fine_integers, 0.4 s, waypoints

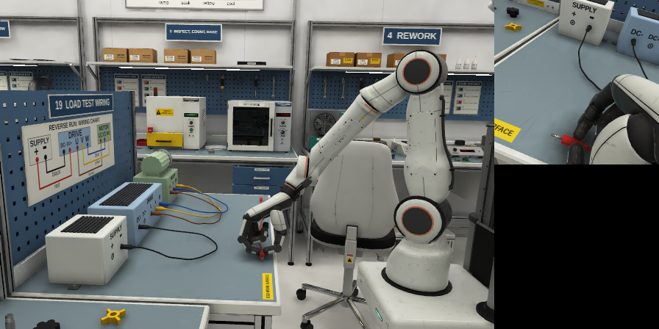R 465 -81 6, 0 38 -93, 100 -1 -1, 0, tips 25 54 153, 27 80 155, 9 61 94, -14 58 85, -30 57 77. Base. Camera 492 923 467, 2 -98 -19, -100 -2 2
46493,-8077,643,-20161,-19946,-3884,0,2479,5407,15283,2669,8011,15466,894,6125,9404,-1355,5781,8466,-3010,5745,7658,0,0,0

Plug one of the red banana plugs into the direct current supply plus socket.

47516,-7643,6412,-20811,-19282,-3785,0,2686,6453,14761,2812,6998,14948,897,6350,8947,-1408,6012,8028,-3026,5890,7248,-3,0,1
